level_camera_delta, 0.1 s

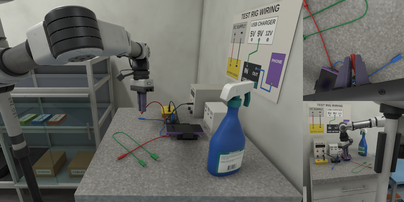R -39 270 668, 2 99 -17, -55 15 82, 9. Base. Camera 373, 0 34 94, 100 0 0

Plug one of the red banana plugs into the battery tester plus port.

R532493551514503477491 B500500500
